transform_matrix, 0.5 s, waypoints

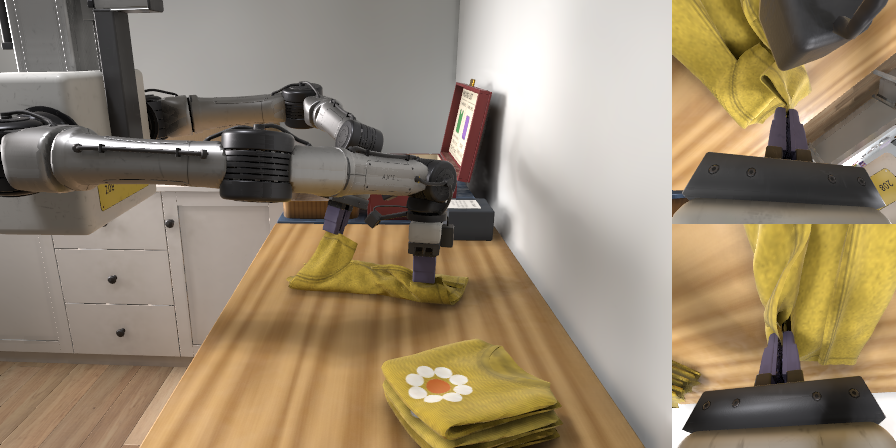R 668 -89 48, -1 -9 -100, 17 98 -9, 3. L 498 3 107, -28 -27 -92, -67 -63 39, 2. Base. Camera 575 -971 427, -7 95 -31, 100 7 -1
right matrix: -0.986 0.167 -0.014 0.668 0.167 0.981 -0.094 -0.089 -0.002 -0.095 -0.995 0.048; gripper: 0.003
left matrix: 0.686 -0.671 -0.280 0.498 -0.727 -0.632 -0.268 0.003 0.003 0.388 -0.922 0.107; gripper: 0.002
base: 0.000 0.000 0.000

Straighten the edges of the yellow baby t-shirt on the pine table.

right matrix: -0.983 0.180 -0.017 0.669 0.181 0.978 -0.108 -0.086 -0.003 -0.109 -0.994 0.046; gripper: 0.000
left matrix: 0.676 -0.654 -0.341 0.513 -0.737 -0.599 -0.312 0.020 0.000 0.463 -0.887 0.089; gripper: 0.000
